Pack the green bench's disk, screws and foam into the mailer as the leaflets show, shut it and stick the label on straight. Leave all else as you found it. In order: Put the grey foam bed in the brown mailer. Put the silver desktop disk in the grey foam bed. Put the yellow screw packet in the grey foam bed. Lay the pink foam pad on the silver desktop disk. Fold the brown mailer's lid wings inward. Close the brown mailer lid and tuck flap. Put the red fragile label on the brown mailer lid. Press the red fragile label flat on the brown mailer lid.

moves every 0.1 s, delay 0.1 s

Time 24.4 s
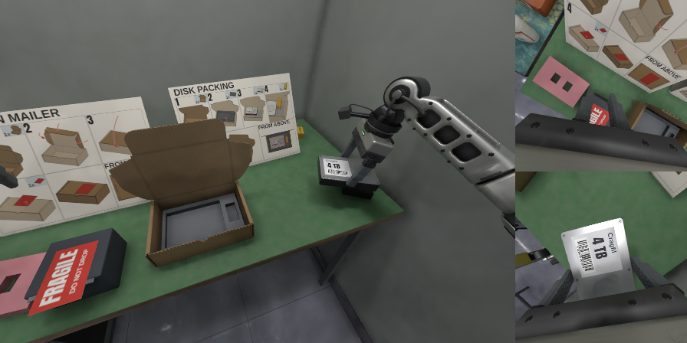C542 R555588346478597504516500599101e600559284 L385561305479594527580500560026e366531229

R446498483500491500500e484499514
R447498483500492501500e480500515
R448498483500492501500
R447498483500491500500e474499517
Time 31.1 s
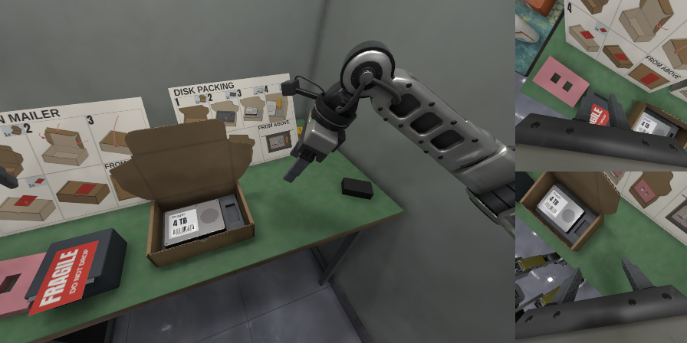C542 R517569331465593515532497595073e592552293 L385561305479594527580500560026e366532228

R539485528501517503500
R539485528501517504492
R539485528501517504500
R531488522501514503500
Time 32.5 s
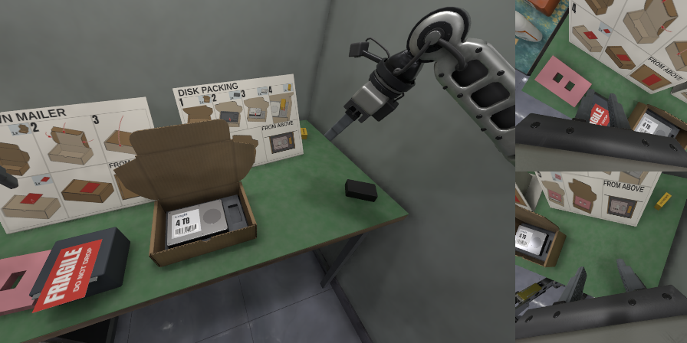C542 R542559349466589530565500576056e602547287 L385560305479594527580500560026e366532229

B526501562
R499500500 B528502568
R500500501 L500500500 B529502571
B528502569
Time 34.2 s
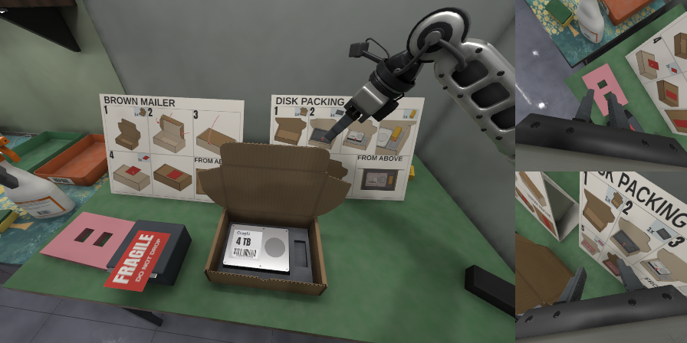C542 R542559349466589530565500576056e602547287 L385561305479594527580500560026e366532229

R542509501499512500500
R552511501499515500500
R552511501499515500500
R552511501499515499500
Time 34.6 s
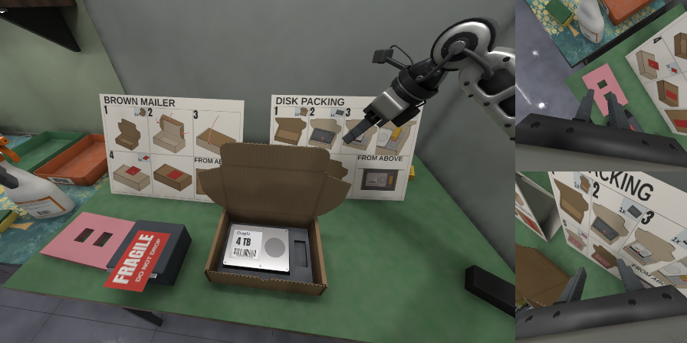C542 R557562349470589534576501565056e609548279 L385561305479594527580500560026e366532228

R552512502499515499500
R552512502500515500500
R552511501500515500500
R553511500499514499500
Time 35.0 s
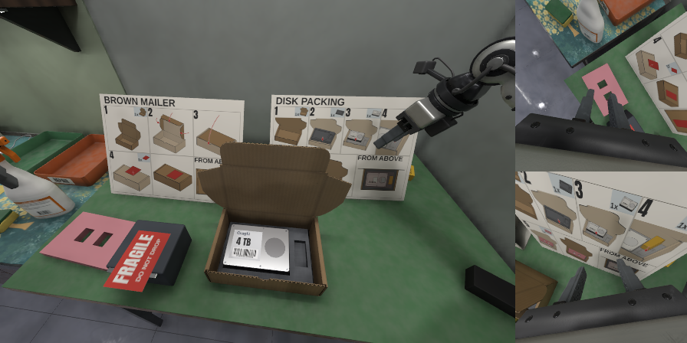C542 R579567350479590538588501547056e617546268 L385561305479594527580500560026e366532228

R553511501499514499500
R552511501499515499500
R552511501500515499500
R551514503500515499500
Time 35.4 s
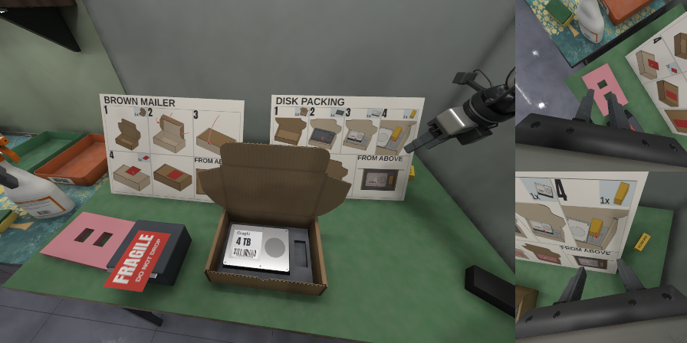C542 R602572350488591541596501526056e621544260 L385561305479594527580500560026e366532228

R549517506499515500500
R543523511499514500500
R537528516499513499500
R527532521500512499500
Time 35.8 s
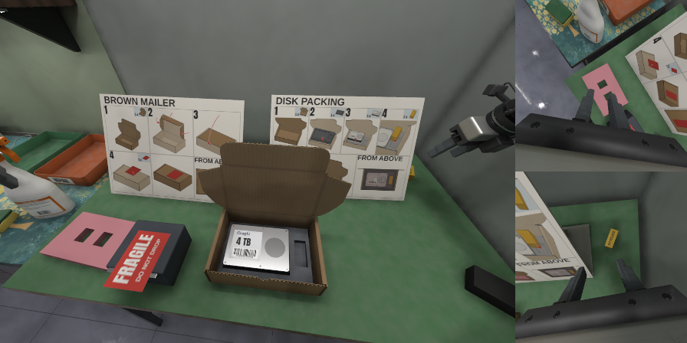C542 R623579353497591541600501505056e621545260 L385561305479594527580500560026e366532229

R517535526500510499500
R507536529500508499500
R500535529500506499500
R497528524
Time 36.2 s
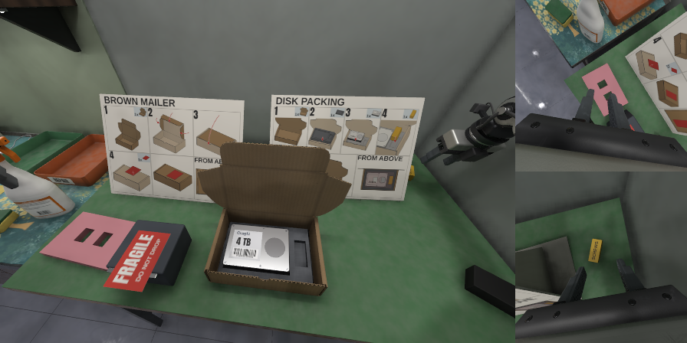C542 R632592362503591540600501491056e614551271 L385561305479594527580500560026e366532229

R497519517500502500500
R498509509
R498503504
R499500502
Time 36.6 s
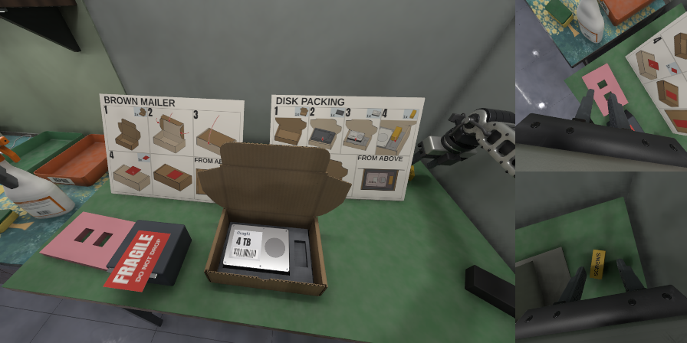C542 R631603371505592540599501485056e607553280 L385561305479594527580500560026e366532228

hold
hold
hold
R497510502
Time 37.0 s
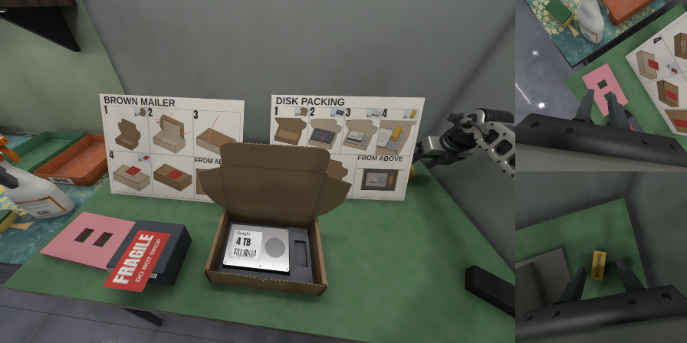C542 R631603371506591540599500485056e606553280 L385561305479594527580500560026e366532229

R494520505501500499500
R495520505
R499513502
R501507500
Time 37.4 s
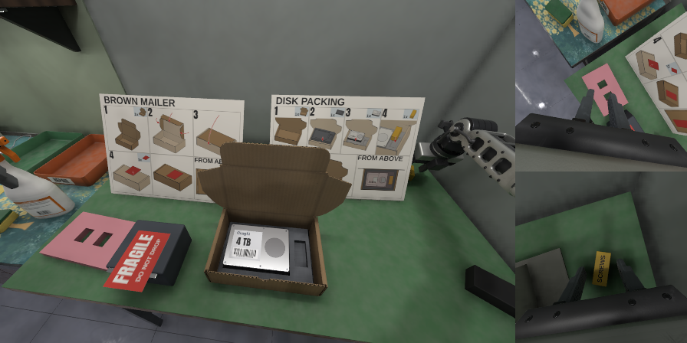C542 R630610373506591541599500485056e604555281 L385561305479594527580500560026e366532228

hold
hold
R500500500500500500460
R500500500500500500460
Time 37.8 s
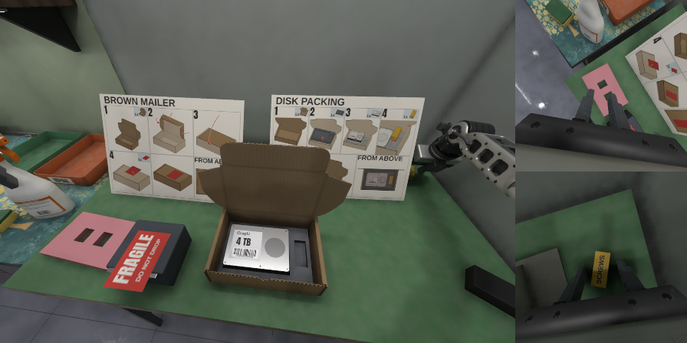C542 R630611373506591541599500485056e604556282 L385561305479594527580500560026e366532229

R500500500500500500470
hold
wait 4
R503482495
R506463490
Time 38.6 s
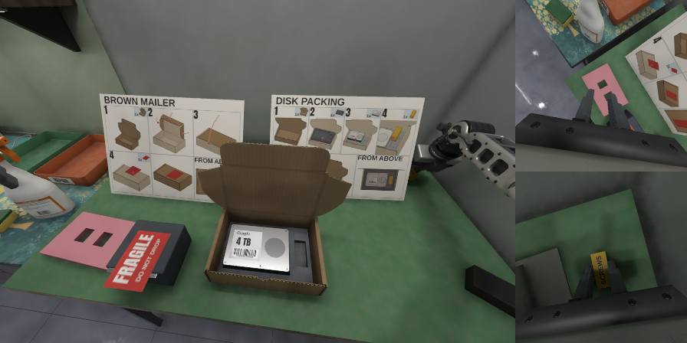C542 R630611373506591541599500485025e604556282 L385561305479594527580500560026e366532229

R506452485
R503451483
R502450482
R501450481
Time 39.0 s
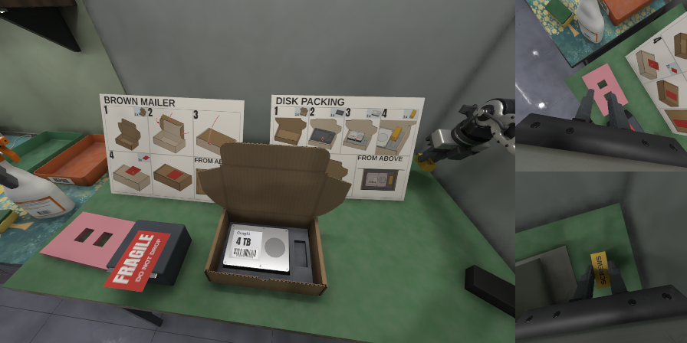C542 R632593367507591541599499485025e612550274 L385561305479594527580500560026e366532228

R498450481500499501500
R493451482
R483454484501499500500
R471460486501499500500
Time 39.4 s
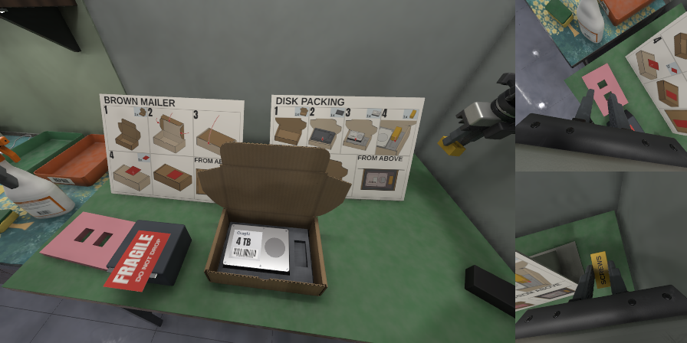C542 R631571359506591541599500486025e617543268 L385561305479594527580500560026e366532229

R460471490501498500500
R452481494501498500500
R447490498502498501500
R446495500502498501500
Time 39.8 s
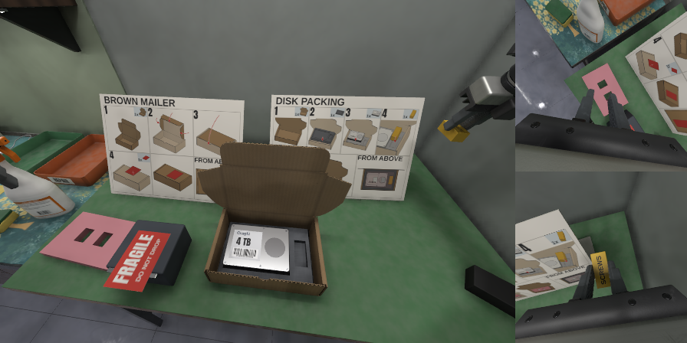C542 R618559354506590543599499488025e619541266 L385561305479594527580500560026e366532229

R446498501501498500500
R445499501501498500500
R445499501501498500500
R446499501502498500500
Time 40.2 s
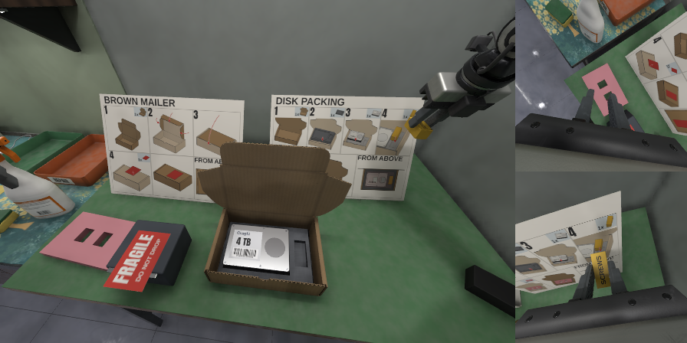C542 R592557354505589546600500491025e615543271 L385561305479594527580500560026e366532229

R446499501502498501500
R446498500501498501500
R446498500501498500500
R446498501502498500500
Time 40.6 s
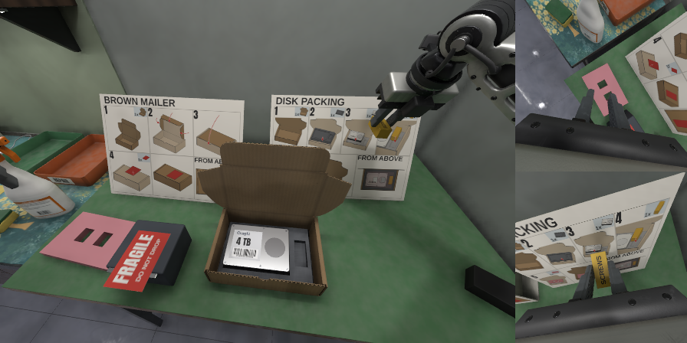C542 R568556354503588548600500493025e608545281 L385561305479594527580500560026e366532229

R446498501502498500500e476494524
R448499500502498500500e476491522
R459499500501498500500e480492517
R471499500e486489512
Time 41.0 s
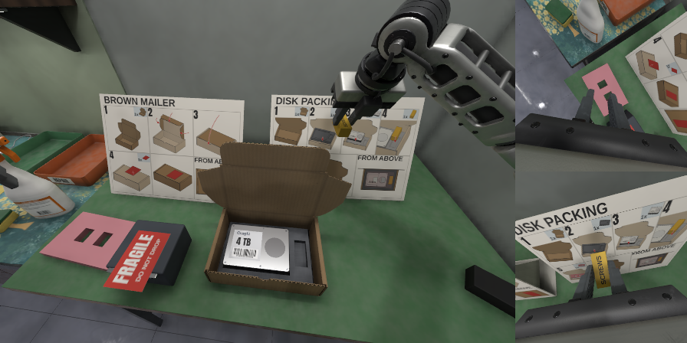C542 R545555354502586550600500496025e597543292 L385561305479594527580500560026e366532229

R485499501500499501500
hold
R500500500
hold
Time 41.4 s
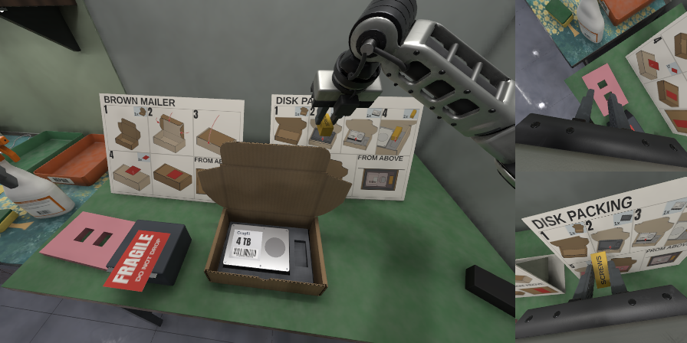C542 R537555355501586551600500498025e593540296 L385561305479594527580500560026e366531229

hold
B499500497
B497500488
B494500475
L501500500 B490500462
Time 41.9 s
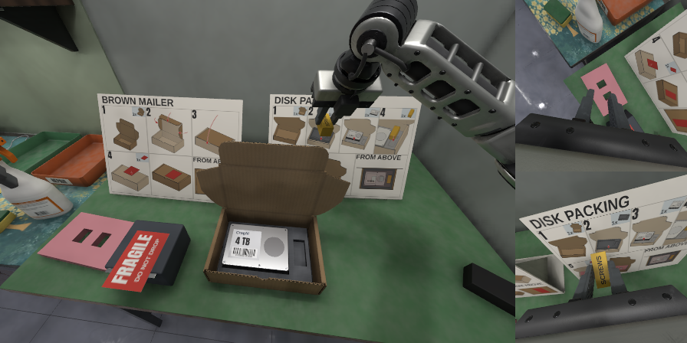C543 R537555354501586551600500498025e593540295 L385561305479594527580500560026e366531228

R501500499 B487501451
R501500499 L501499500 B485501441
B484501434
R501500500 L501500501 B482501428
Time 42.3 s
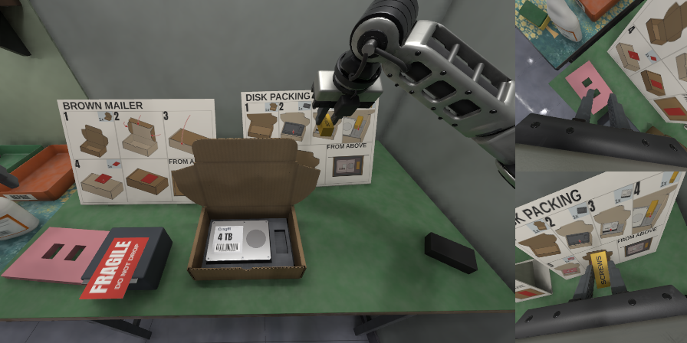C542 R537555354501586551600500498025e593540295 L385561305479594527580500560026e366531229

B481501425
L500500500 B481501424
R500500500500501499500 B482502426
B482502429
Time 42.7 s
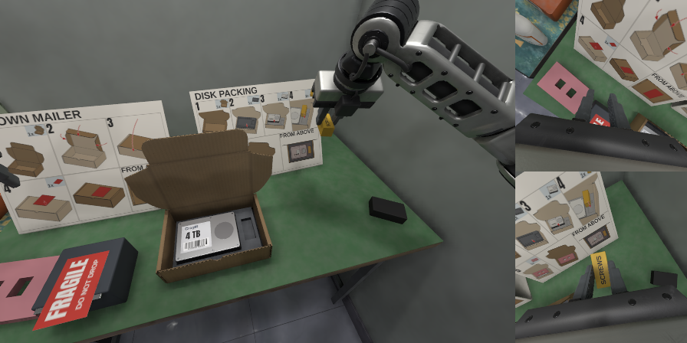C542 R537555354501586551600501498025e593540295 L385560305479594527580500560026e366531229

B484501436
B486500444
L500500500 B489500454
R499500500 B492500466
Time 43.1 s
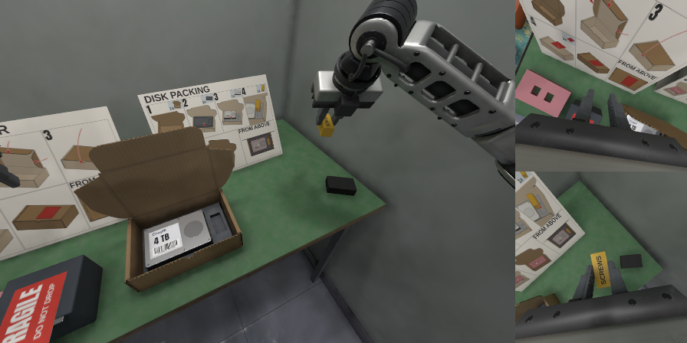C542 R537555354502586551600500497025e593540296 L385560305479594527580500560026e366531229

R498500500 L499500499 B495500479
B497500492
R499500501500499500500 L499500499 B496500507
B490500523
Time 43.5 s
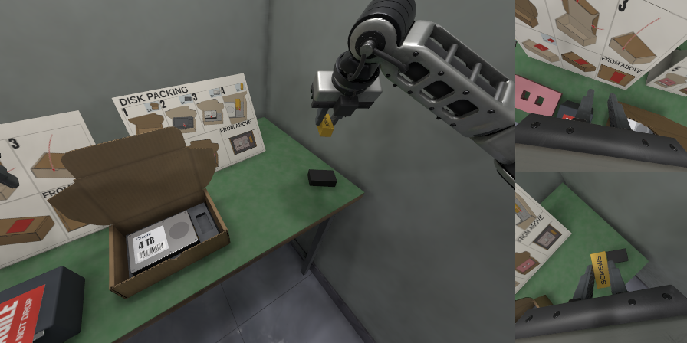C542 R537555354502586551600500497025e593540296 L385560305479594527580500560026e366531229

R499499499 L499500499 B482500538
R498499498 L499500498 B476499550
R498499499 L499500498 B471498561
L499500499 B468498568
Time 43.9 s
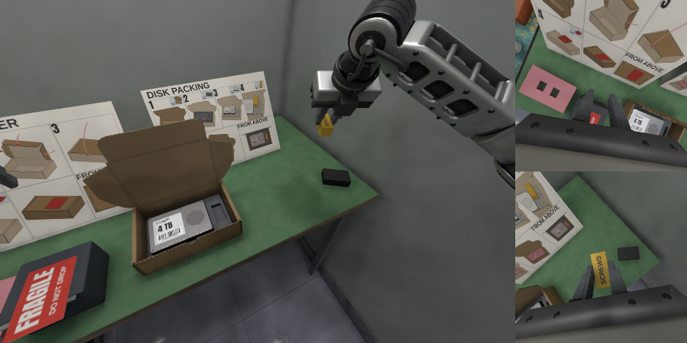C542 R537555354501586551600500498025e593540296 L385561305479594527580500560026e366532228

B467498571
B467498570
B470498566
B474499557
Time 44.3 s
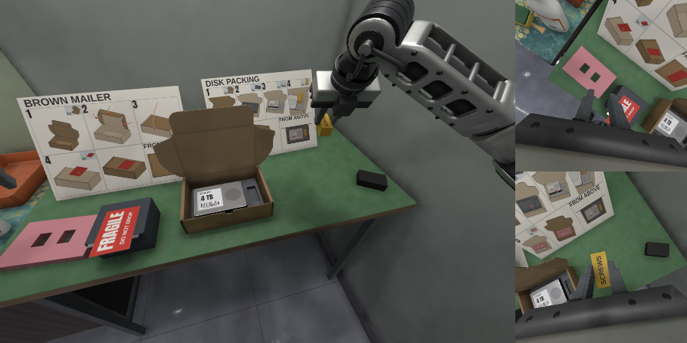C542 R537555355501586551600500498025e593540296 L385561305479594527580500560026e366532228

B479499546
L501500501 B485499532
B492500517
R502501501 L502500502
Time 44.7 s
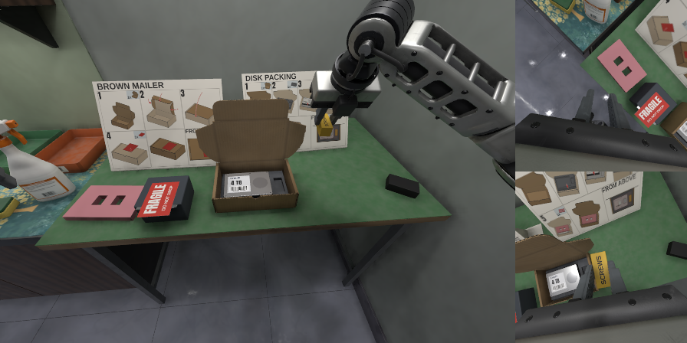C542 R537555355502586551600500498025e593540296 L385561305480594527580500560026e366532228

hold
R501500500
hold
hold
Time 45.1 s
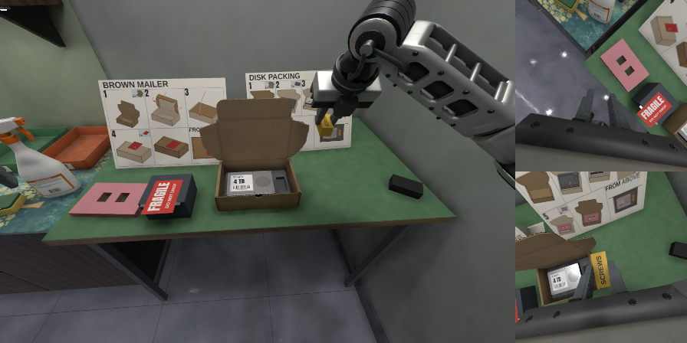C543 R537555354501586551600500498025e593540296 L385560305479594527580500560026e366531228

hold
R499503499
R491517493498498500500
R483534487496496500500
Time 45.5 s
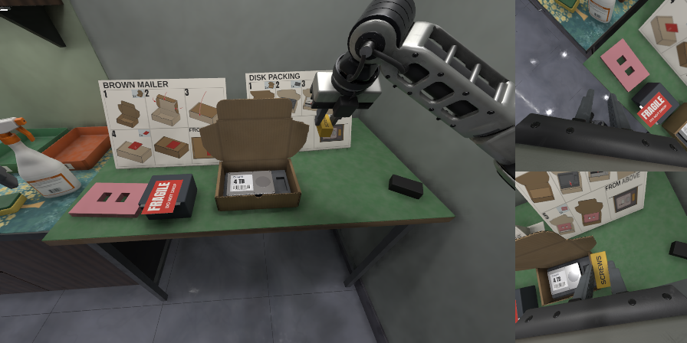C542 R536556354501586551600500498025e593540296 L385561305479594527580500560026e366532229

R479543484496496500500
R480544484496496500500
R482545485496496500500
R483543486496497500500
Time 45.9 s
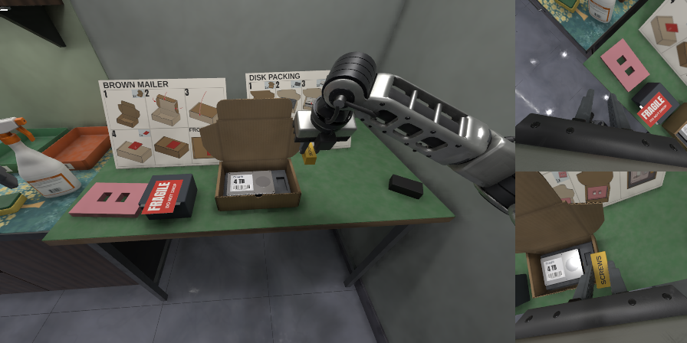C542 R528574347498589545600500504025e591548295 L385561305479594527580500560026e366531229

R486534489497498500500
R491523492498498500500
R495513496
R498505499
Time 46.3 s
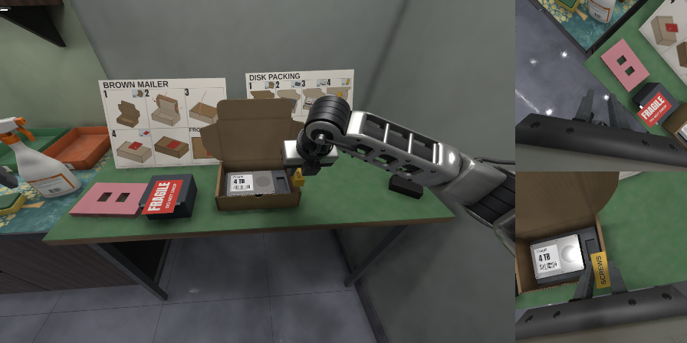C542 R523587343497591541600500508025e589555294 L385561305479594527580500560026e366531229

hold
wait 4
R501500500
hold
hold
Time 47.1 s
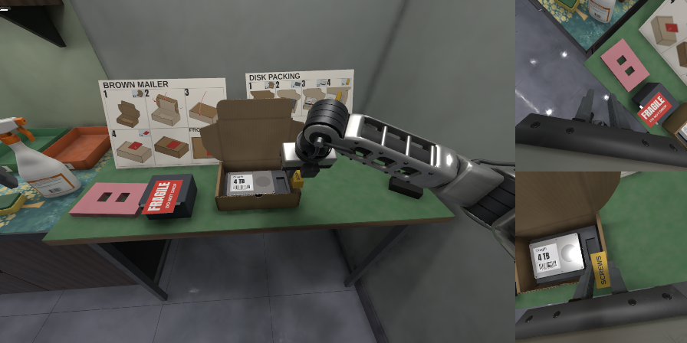C542 R523588343497591541600500508025e589556294 L385561305479594527580500560026e366531229

hold
R493502514503500496500
R486506528506500492500
R483510531508501491500
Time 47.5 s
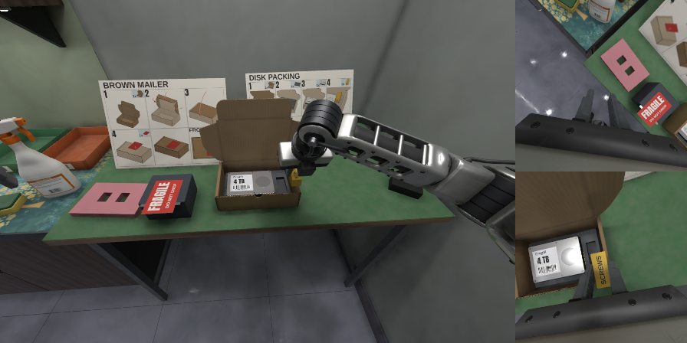C542 R521589347501590544600496508025e587556295 L385560305479594527580500560026e366532229

R485514526507501492500
R491524516505500495500
R496531506
R500525500
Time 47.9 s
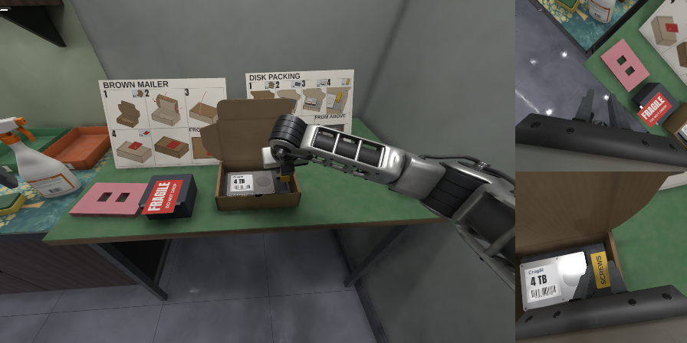C542 R516597356510586551599485506025e577557300 L385561305479594527580500560026e366531229

R500513500
R500507500
R500505499
R499503498
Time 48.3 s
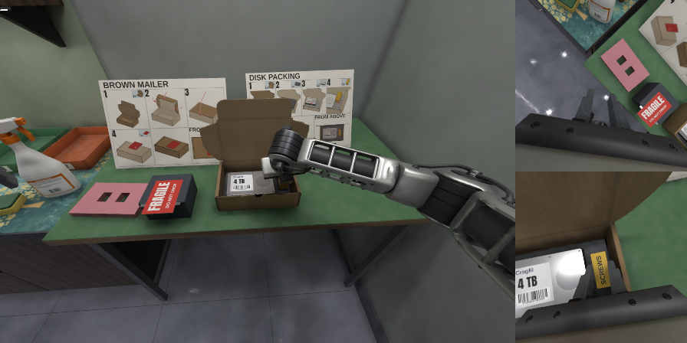C542 R516603356509585551599485506025e576560298 L385561305479594527580500560026e366531229

R498502498499500501500
R498504499496500505500
R501506501493500508500
R503507501492499509500
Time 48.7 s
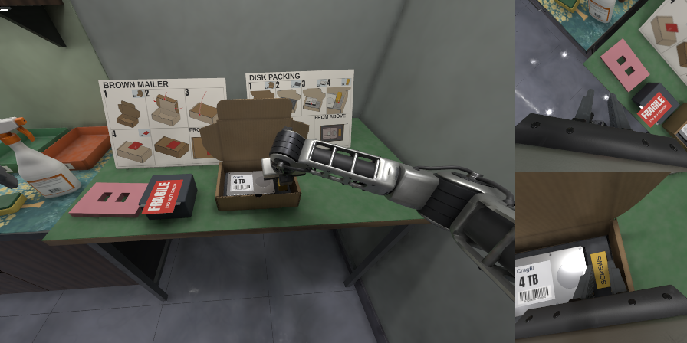C542 R515605355505588548599490506025e577561298 L385561305479594527580500560026e366531229

R501506502494499508500
R501505501497500504500
R501504500
R500502500
